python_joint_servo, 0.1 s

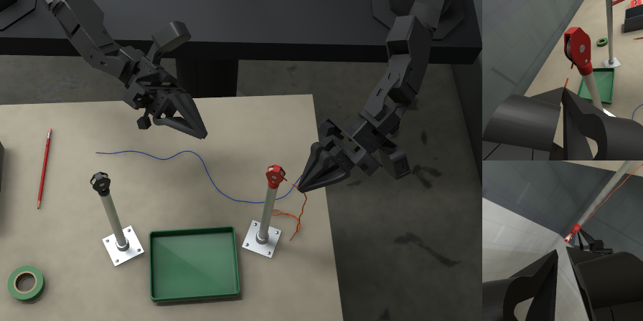R joints 42 26 81 -36 -15 -18, 543 0 302, 64 77 -7, -51 34 -79, 12. L joints 22 24 76 49 31 78, 617 164 264, 59 -65 -48, -76 -24 -61, 2. Camera 1031 22 1178, -45 4 -89, 1 100 4
right.servo_j([0.726, 0.454, 1.409, -0.621, -0.265, -0.321])
right.gripper.move(0.012)
left.servo_j([0.376, 0.411, 1.329, 0.862, 0.541, 1.358])
left.gripper.move(0.002)

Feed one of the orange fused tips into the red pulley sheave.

left.gripper.move(0.001)
